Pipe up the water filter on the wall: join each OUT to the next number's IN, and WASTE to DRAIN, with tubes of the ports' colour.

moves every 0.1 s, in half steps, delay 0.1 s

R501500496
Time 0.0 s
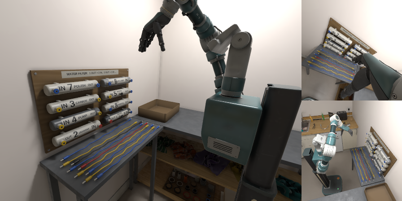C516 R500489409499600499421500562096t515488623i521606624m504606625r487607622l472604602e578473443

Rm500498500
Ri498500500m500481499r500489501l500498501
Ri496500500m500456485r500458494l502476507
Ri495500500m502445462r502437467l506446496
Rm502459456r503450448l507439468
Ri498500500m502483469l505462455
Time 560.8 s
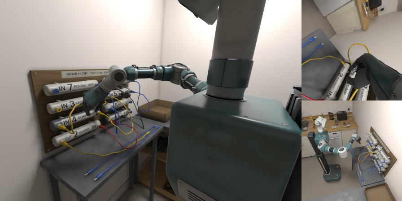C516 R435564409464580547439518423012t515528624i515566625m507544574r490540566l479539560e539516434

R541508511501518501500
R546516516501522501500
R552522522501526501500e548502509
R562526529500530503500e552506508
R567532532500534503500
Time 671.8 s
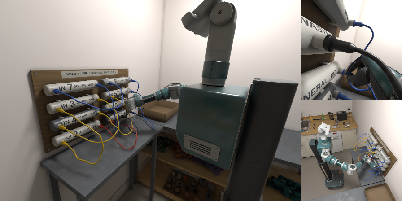C516 R470583524484562577542434562001t515534624i516555626m507545563r490543556l478542551e546547475

R489500500
R487502501
R487502501
R486502503i507464479
R486502503
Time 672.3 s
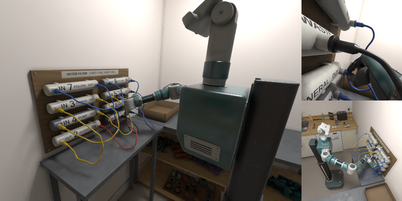C516 R469583525485562577543434562000t514535624i516555626m507545563r490543556l478542551e544547474

hold
hold
R493502498t505534484i507464480
R496500499t504524490i505475488m500500502r500499502l501499501
R499500499t502506498i501495497m500499506r500499503l501498505
R500498497t501494500i499508499m500497508r500498508l501498507
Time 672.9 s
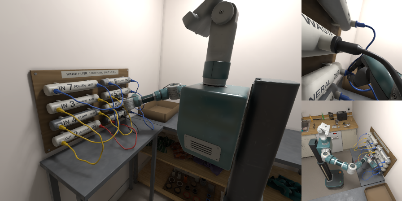C516 R469583525485562577542434562000t514535624i516556626m507545563r490543557l478542551e544547474

R504492490t501493500i499509499m499499508r500498507l500499504
R512484478t501492501i499509499
R521476464t500496501i499507500m500500502r500500502l500500502e513484507
R525472451497498503500t500499500m500500502r500500502l501499502
R532474441487492507500t500501500i500503500m500500501r500500501l500500502
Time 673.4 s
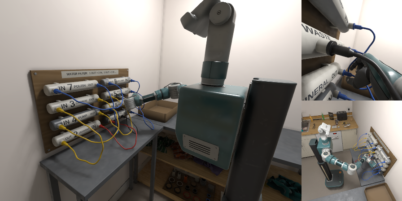C516 R470581521484562576542434563013t515527624i515566625m506543573r490540565l478540558e546546476

R539482434479486509500i500501500l501500501
R542488434473480509500
R544494439470478509500i500499500e580488517
R548496443472474508500i500498500e585484513
R553496443473472507500i500497500
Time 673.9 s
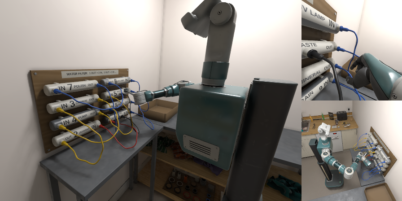C516 R480577505468574560537451579013t515528624i515568625m506543574r490540566l479539560e563542480

R558496445473472504500
R559496449474470502500
R556498454476468501500
R553500457477468500500
R550500460479468498500
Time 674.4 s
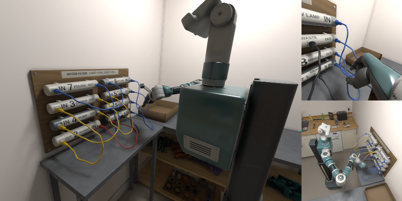C516 R494577490453583530514473595012t515528624i515566625m506543574r490540566l479539560e590540480

R547500460479468498500
R549500459480466497500
R548500457482466495500
R545500460485470495500
R537500464487474496500
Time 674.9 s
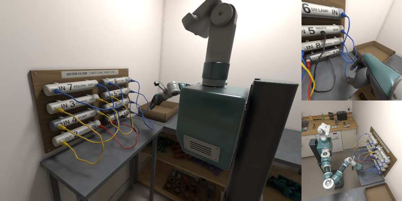C516 R507578478451587500484492598012t515528624i515566625m506543574r490540566l479539560e615538471

R527498471490478496500
R520498478494484497500
R512500486497492497500
hold
hold
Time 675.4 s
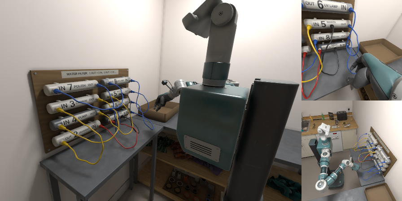C516 R514578471455588485467500595012t515528624i515566625m506543574r490540566l479539560e626537464

hold
hold
hold
hold
hold
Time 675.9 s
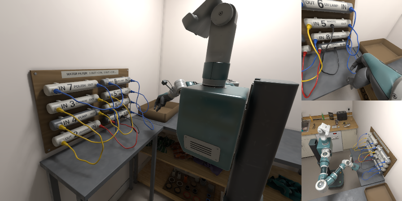C516 R514578471455588485467500595012t515528624i515566625m506543574r490540566l479539560e626537464

hold
hold
hold
hold
hold
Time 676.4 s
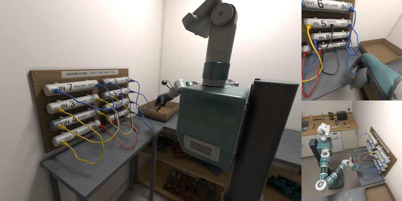C516 R514578471455588485468500595012t515528624i515566625m506543574r490540566l479539560e626537464

done
